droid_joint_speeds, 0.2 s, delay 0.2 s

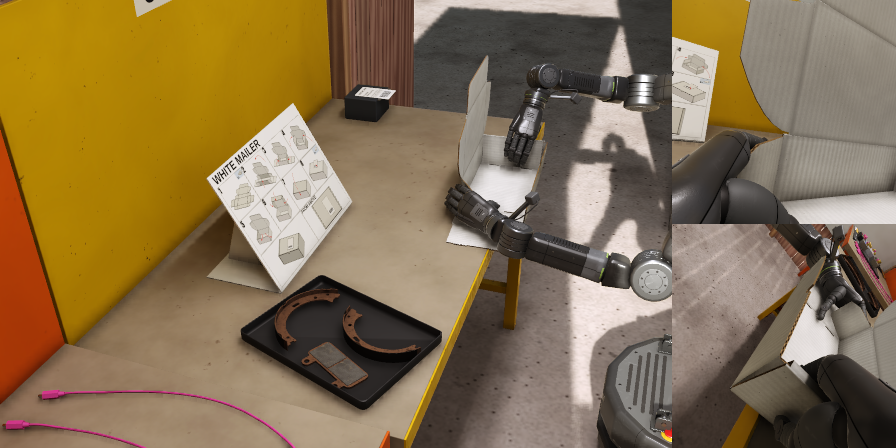R joints 66 33 -48 79 84 -79 -62, 573 -145 830, 19 -2 -98, -3 100 -2, 12, tips 15 49 120, 21 76 125, 4 78 124, -12 79 121, -28 82 110. L joints 33 14 -5 74 93 -43 -26, 641 131 825, 29 -86 -42, -85 -3 -52, 89, tips 37 4 124, 21 -100 125, 4 -101 125, -12 -101 122, -28 -101 104. Torso joints 213. Base. Camera 262 1813 1810, 35 -78 -52, -92 -39 -5

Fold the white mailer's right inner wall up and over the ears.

[-0.24, 0.04, 0.28, -0.10, 0.38, 0.11, -0.30, 1.00, -0.002, 0.010, -0.003, -0.001, -0.010, -0.003, 0.000, -0.012, -0.004, 0.000, -0.023, -0.001, 0.000, -0.005, 0.000, 0.00, 0.00, 0.00, 0.01, 0.00, 0.00, 0.00, 0.00, -0.020, -0.005, 0.000, 0.000, 0.000, 0.000, 0.000, 0.000, 0.000, 0.000, 0.000, 0.000, 0.000, 0.000, 0.000, 0.000, 0.000, 0.000, 0.00]
